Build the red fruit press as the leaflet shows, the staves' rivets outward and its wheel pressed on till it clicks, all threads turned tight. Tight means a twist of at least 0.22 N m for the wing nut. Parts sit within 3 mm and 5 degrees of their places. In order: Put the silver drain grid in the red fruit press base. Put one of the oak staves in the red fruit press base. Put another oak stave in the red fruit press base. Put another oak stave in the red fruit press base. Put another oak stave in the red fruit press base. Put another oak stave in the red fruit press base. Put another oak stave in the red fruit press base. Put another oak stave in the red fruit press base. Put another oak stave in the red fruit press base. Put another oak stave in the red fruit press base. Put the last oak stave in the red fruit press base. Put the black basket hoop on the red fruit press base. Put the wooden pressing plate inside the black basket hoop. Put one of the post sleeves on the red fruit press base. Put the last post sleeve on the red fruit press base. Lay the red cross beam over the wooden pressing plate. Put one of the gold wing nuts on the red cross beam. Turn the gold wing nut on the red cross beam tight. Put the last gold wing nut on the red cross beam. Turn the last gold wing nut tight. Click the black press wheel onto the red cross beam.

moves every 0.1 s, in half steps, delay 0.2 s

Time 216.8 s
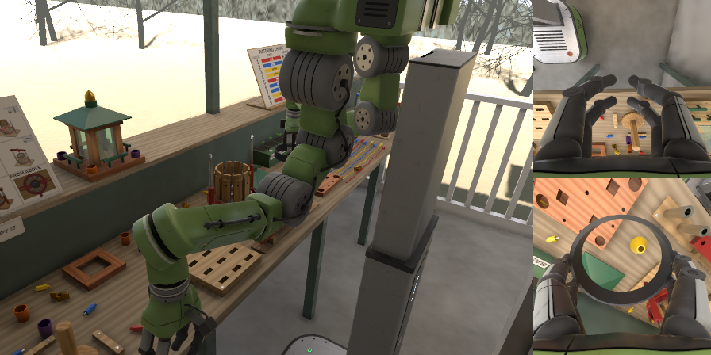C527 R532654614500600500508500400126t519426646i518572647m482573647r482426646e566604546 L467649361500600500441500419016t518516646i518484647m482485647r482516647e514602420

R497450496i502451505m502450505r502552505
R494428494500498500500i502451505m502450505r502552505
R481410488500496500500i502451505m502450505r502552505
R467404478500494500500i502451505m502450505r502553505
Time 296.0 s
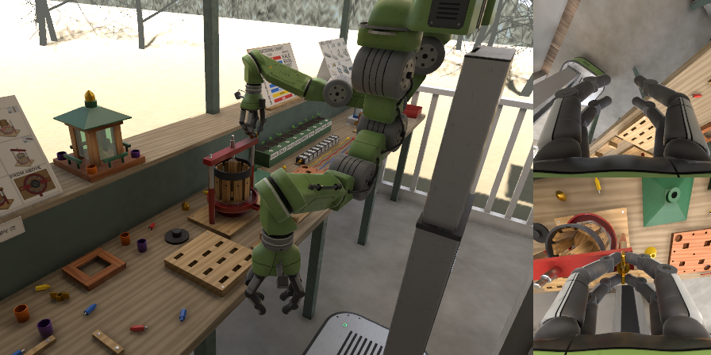C527 R491625588499600500567501575001t519494647i518510646m482510646r482493646e565579568 L509648394500600500400500491032t518524646i518476646m482476646r482524646e555603452

R504504502500550500500
R504502502498536499500
R502502501498530499500
R502502501500534500500
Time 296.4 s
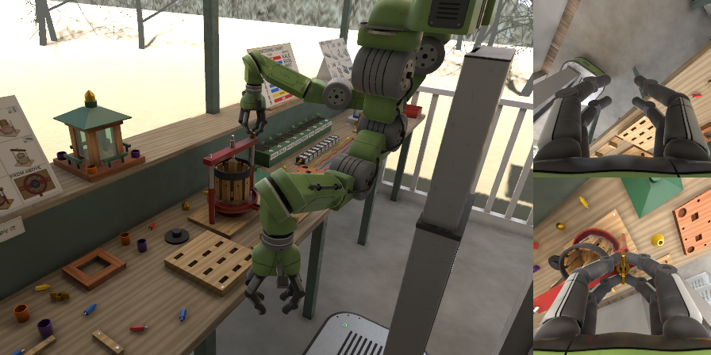C527 R491625588499600500591501542001t519494647i518510646m482510646r482493646e564581568 L509648394500600500400500491032t518524646i518476646m482476646r482524646e555603452

R502502501500540500500
R502504501500536500500
R504504502500530500500
R504502502500534500500
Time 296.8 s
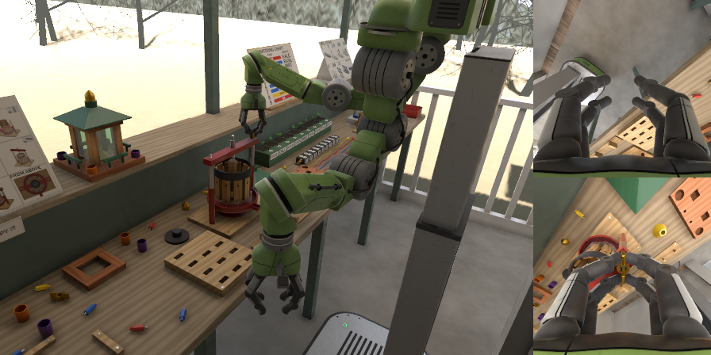C527 R491625588499600500598501519001t519494647i518510646m482510646r482493646e564582568 L509648394500600500400500491032t518524646i518476646m482476646r482524646e555603452

R502502501498544499500
R504504502498558499500
R504504502500564500500
R504502502500554500500
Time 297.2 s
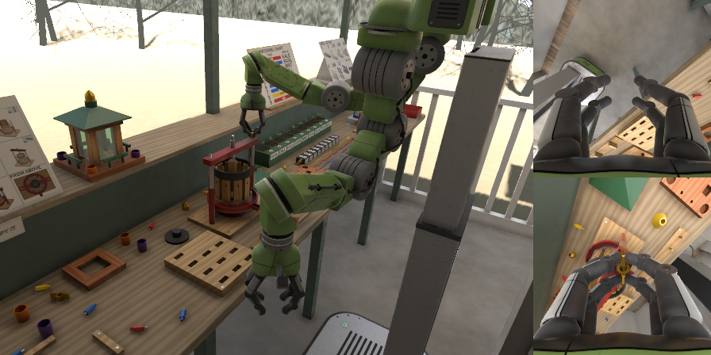C527 R491625588499600500600501493001t519494647i518510646m482510646r482493646e564583568 L509648394500600500400500491032t518524646i518476646m482476646r482524646e555603452

R504502502500542500500
R504504502500534500500
R504502502500534500500
R504502502498544499500
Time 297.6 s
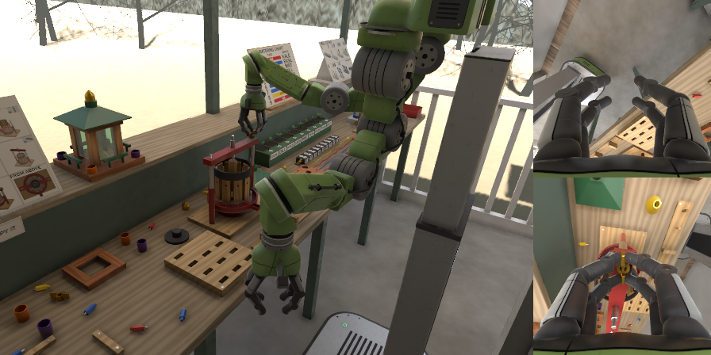C527 R491625588499600501590501456001t519494647i518510646m482510646r482493646e563585568 L509648394500600500400500491032t518524646i518476646m482476646r482524646e555603452

R504504502498552499500
R504504502500546500500
R504504502500534500500t500508496i500487494m500488495r500511495
R504504502500520500500t500503499i500496499m500496499r500504499
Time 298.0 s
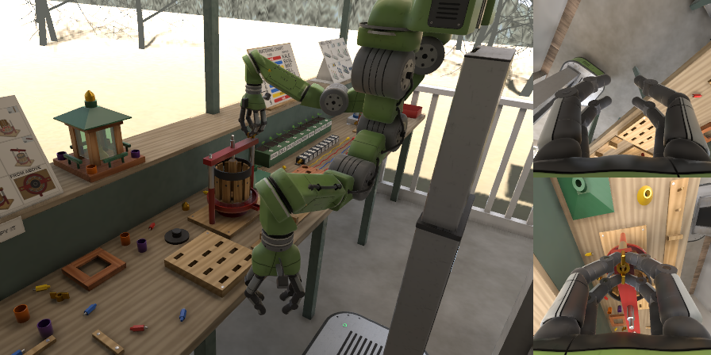C527 R492625588499600500573501432001t519494647i518510646m482510646r482493646e563586569 L509648394500600500400500491032t518524646i518476646m482476646r482524646e555603452

Rt500499500i500501500m500501500r500499500
Rt500499500i500501500m500501500r500499500
Rt500498500i500502500m500501500r500498500
Rt500498500i500502500m500502500r500497500
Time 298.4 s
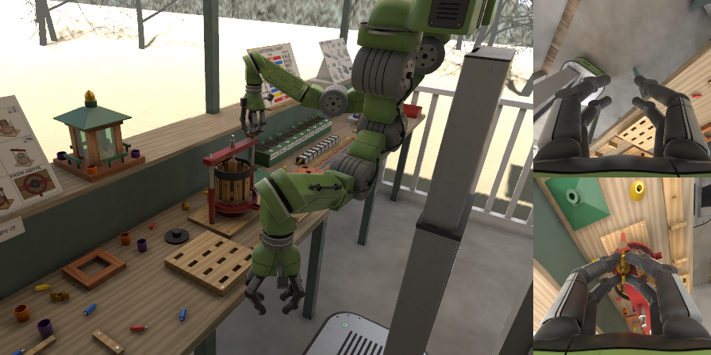C527 R492625589499600501561501421004t519492647i518512646m482511647r482492646e563587569 L509648394500600500400500491032t518524646i518476646m482476646r482524646e555603452

Rt500496500i500504500m500503500r500496500
Ri500503500m500503500
Rt500497500i500501500m500502500
Rt500498500i500498500m500499500r500498500
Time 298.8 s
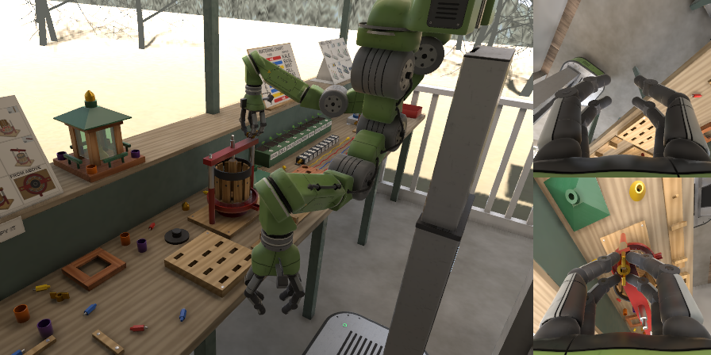C527 R492626589500600501561501421009t519490647i518514646m482514647r482489646e563587569 L509648394500600500400500491032t518524646i518476646m482476646r482524646e555603452

Rt500497500i500500501m500501500r500497500
R506496497494500506500t500492500i500506500m500506500r500491500
R512494495489500512500t500487500i500512500m500512500r500487500
R517490493484500521500t500485500i500515500m500515500r500484500
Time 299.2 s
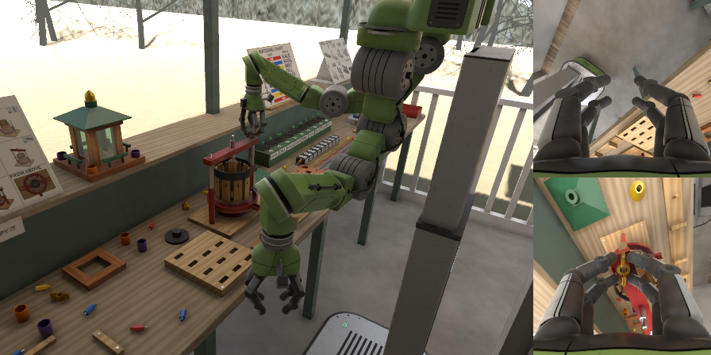C527 R492626588498600499561501421017t519484647i518516647m482516647r482484646e563588569 L509648394500600500400500491032t518524646i518476646m482476646r482524646e555603452

R519488494478500529500
R521488495474500532500
R520490497475500530500
R514492499480500525500
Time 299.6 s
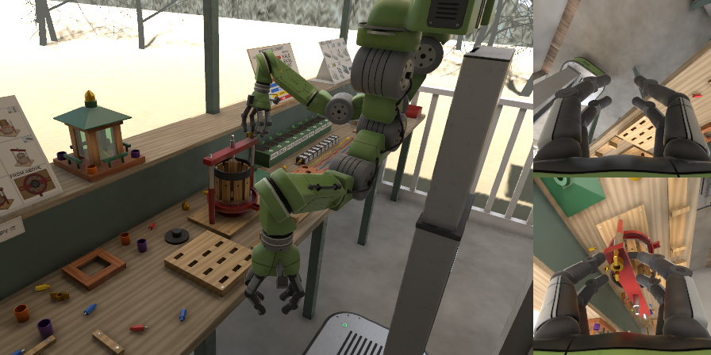C527 R494624586479597485561501421045t519469647i518530647m482531647r482469646e572597571 L509648394500600500400500491032t518524646i518476646m482476646r482524646e555603452

R507496499484500517500
R504498500491500509500
hold
hold
